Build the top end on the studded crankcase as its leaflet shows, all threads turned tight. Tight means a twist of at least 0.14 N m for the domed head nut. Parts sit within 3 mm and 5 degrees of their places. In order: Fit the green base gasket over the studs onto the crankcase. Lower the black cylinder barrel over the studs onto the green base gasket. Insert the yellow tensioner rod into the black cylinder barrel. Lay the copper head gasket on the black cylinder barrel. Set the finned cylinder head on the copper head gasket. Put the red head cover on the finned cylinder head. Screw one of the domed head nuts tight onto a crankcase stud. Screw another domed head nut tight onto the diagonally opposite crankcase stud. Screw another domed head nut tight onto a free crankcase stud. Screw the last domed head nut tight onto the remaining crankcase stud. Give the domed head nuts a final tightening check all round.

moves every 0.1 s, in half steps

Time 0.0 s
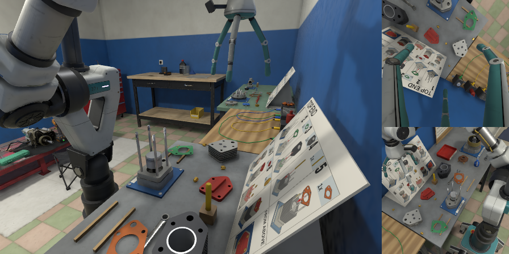C521 R532515398500600500539500592175t500404700i583548700m417548700e463460339

R498498504
R500498504
R501500504500500498500
R505504507502502496500
R509510511507504495500
R514514516511506493500
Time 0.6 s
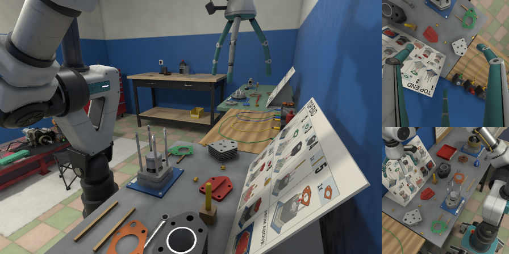C521 R533516398502600502540497592175t500404700i583548700m417548700e463460338

R518518518513506492500
R521520525515508490500
R523522529520510488500e508526467
R526522533524512485500e509530461
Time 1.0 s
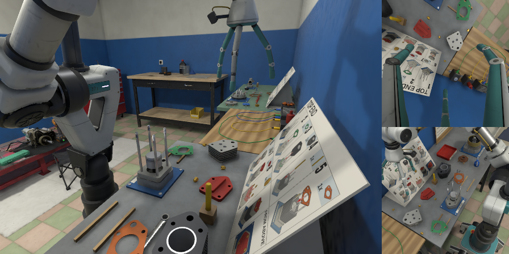C521 R537520403508599511544486589175t500404700i583548700m417548700e464463334

R528522538528512485500e506534454
R527522542532512484500e510536455
R526518550536514484500e506540450
R522514553540514485500e505544446
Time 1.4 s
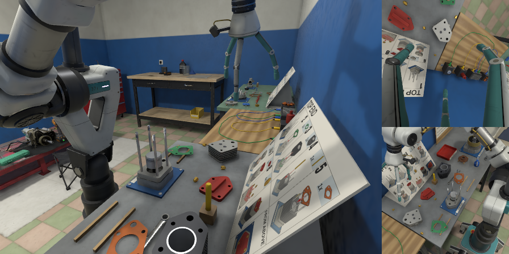C521 R543524411519594529548465580175t500404700i583548700m417548700e465469326

R517508557544514485500e503548444
R513498560550512486500
R504490563554512486500
R492478564560510489500
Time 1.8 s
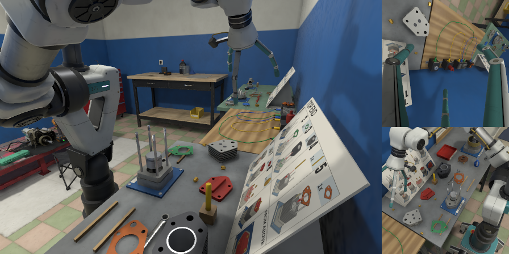C521 R547523423530579553550440562175t500404700i583548700m417548700e465477316

R480466564564506490500
R473452559566500486500e490572434
R474436549562492473500e488580434
R484422532549480446500
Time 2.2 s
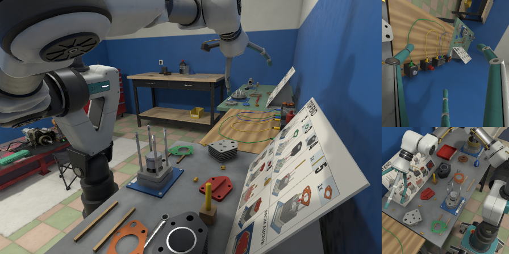C521 R544515434536554576546419536175t500404700i583548700m417548700e463488304

R500414514527472411500
R514420500502472383500
R519428494486476369500e503570476
R509436493477482362500e506570483
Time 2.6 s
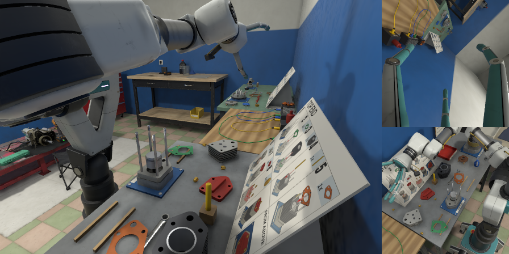C521 R545497436543517588478407529175t500404700i583548700m417548700e463500298

R495444493473486360500e502566482
R478452495469488357500e498558484
R462462497467490355500
R447474502467492355500
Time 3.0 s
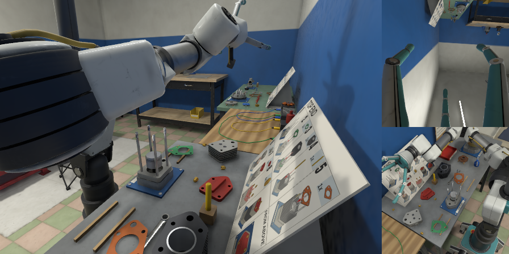C521 R543486435541495591414466537175t500404700i583548700m417548700e463511296

R437490504467492357500
R426506509467492357500
R416518514467492359500
R403526520470488363500
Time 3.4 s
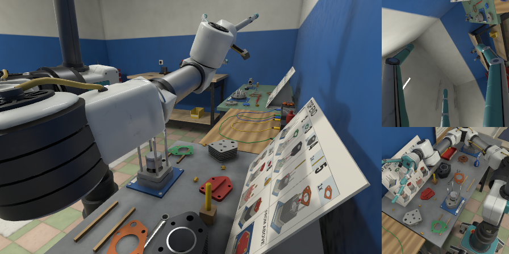C521 R529485436526484595422554531175t500404700i583548700m417548700e462521294

R386520528473478374500
R364514542471462394500e507476507
R349510548463448421500e516430520
R352518544452442446500e519404528
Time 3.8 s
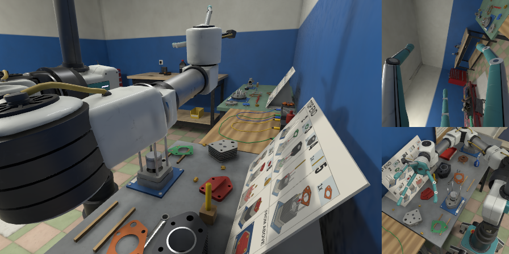C521 R504489442497493600473596506175t500404700i583548700m417548700e463519295

R367534532440446464500e514388534
R392554513431456473500e508386537
R416566494426466479500e501392538
R441572475422476480500e495394542
